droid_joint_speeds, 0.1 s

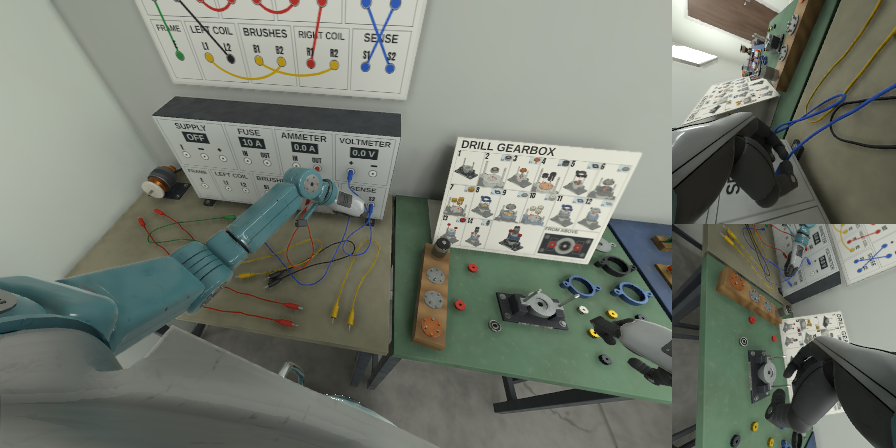R joints -8 30 25 129 52 -83 -51, 376 -371 163, 30 -26 -92, 66 75 0, 11, tips 18 28 106, 17 66 108, 6 43 74. L joints 34 18 -24 75 51 -57 -77, 585 165 65, 49 9 -87, -19 98 0, 0, tips 17 -36 107, 19 -53 109, 6 -43 72. Torso joints 407. Base. Head 21 51. Camera 109 28 618, 59 23 -77, 36 -93 0

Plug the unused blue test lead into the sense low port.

[0.00, 0.00, 0.00, 0.00, 0.00, 0.00, 0.00, 0.88, 0.000, 0.000, 0.000, 0.000, 0.000, 0.000, 0.000, 0.000, 0.000, 0.08, -0.02, 0.00, -0.12, 0.05, 0.00, -0.07, 1.00, 0.000, 0.000, 0.000, 0.008, 0.010, -0.001, 0.000, 0.000, -0.010, 0.000, 0.000, 0.000, 0.00, 0.00, 0.00]
